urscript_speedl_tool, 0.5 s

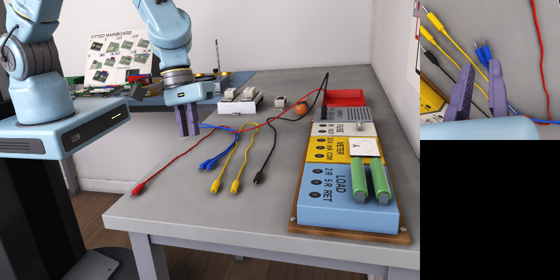R -74 213 634, 4 96 -27, -78 20 60, 19. Base. Camera 296, -4 35 93, 99 12 0

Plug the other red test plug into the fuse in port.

speedl(in_tool([0.145, 0.069, 0.025, -0.04, 0.57, -0.47]), a=5)
rq_move(187)
set_base([0.000, 0.000, 0.000])
